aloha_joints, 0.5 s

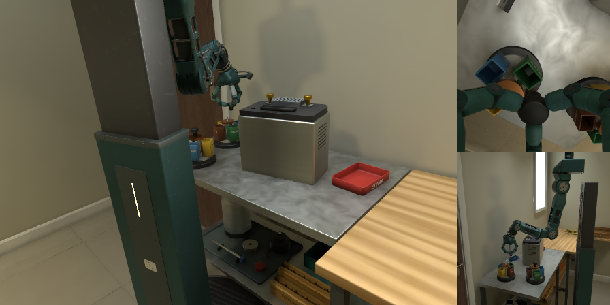R joints -20 5 108 -20 -80 -154, 444 86 177, -3 -4 -100, -99 17 2, 26, tips 0 -21 135, 19 11 135, -18 11 135. Torso joints 841. Base. Camera -628 -611 470, 77 52 -36, 53 -84 -9
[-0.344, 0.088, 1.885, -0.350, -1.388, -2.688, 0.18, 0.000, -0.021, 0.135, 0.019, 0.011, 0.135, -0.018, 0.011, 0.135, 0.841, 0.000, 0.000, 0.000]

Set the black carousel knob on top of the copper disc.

[-0.370, 0.152, 1.677, -0.257, -1.180, -2.738, 0.08, 0.000, -0.018, 0.133, 0.013, 0.009, 0.133, -0.013, 0.008, 0.132, 0.841, 0.000, 0.000, 0.000]
